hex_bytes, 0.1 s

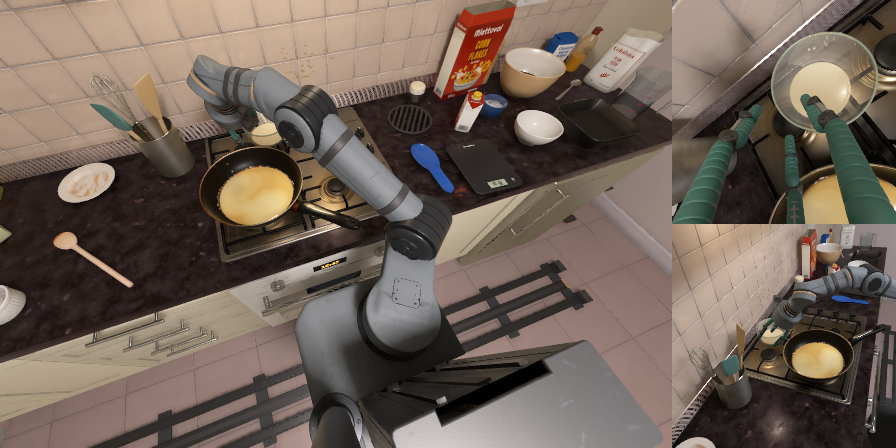R -295 545 676, -15 82 55, 91 -9 39, 70. Camera 656, 0 86 51, 100 0 0

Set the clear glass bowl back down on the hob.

81C80572B80080080074A
